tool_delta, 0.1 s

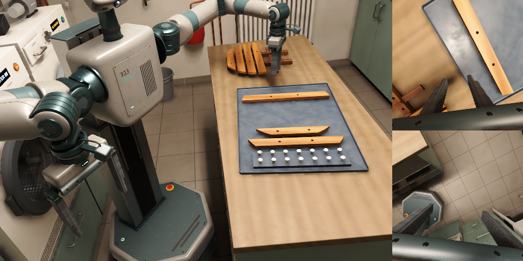R -289 548 463, 0 100 0, -56 0 -83, 128. L 288 701 1325, -2 100 -3, -45 -4 -89, 52. Base. Camera 791, -7 60 79, 99 12 0

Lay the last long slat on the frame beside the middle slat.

R500500500500500500500 L527539503502501476500 B500500500
